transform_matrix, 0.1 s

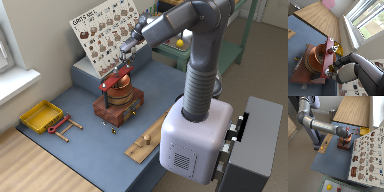R 479 -426 1002, -2 2 -100, 65 76 0, 8, tips 13 28 104, 20 49 105, 6 49 105, -8 36 47. Base. Camera -55 506 1795, 32 -65 -69, -90 -44 -1
matrix: -0.764 0.645 -0.024 0.479 0.645 0.764 0.019 -0.426 0.031 -0.001 -1.000 1.002; gripper: 0.008; thumb: 0.013 0.028 0.104; index: 0.020 0.049 0.105; middle: 0.006 0.049 0.105; ring: -0.008 0.036 0.047
base: 0.000 0.000 0.000

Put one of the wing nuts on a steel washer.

matrix: -0.764 0.645 -0.024 0.480 0.645 0.764 0.019 -0.425 0.030 -0.001 -1.000 1.000; gripper: 0.000; thumb: 0.014 0.039 0.101; index: 0.019 0.043 0.103; middle: 0.005 0.043 0.103
